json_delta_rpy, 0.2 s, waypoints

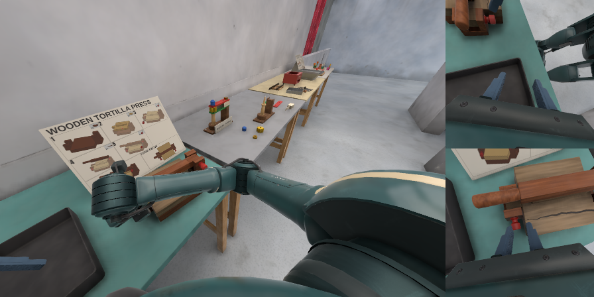R 441 24 97, 51 -3 -86, 19 -97 15, 27. L 360 235 117, -7 -58 -81, -99 12 -1, 58. Base. Head -31 37. Camera 104 -46 494, 68 -42 -60, -52 -85 0

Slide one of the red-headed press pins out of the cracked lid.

{"right": {"position": {"x": 6.5, "y": -0.8, "z": -12.0}, "rotation": {"roll": 0.1, "pitch": 0.1, "yaw": 0.2}}, "left": {"position": {"x": 3.8, "y": -7.3, "z": -1.8}, "rotation": {"roll": 1.5, "pitch": 0.3, "yaw": -1.7}}, "base": {"forward": 0.0, "left": -0.2, "turn_left": 0.0}}
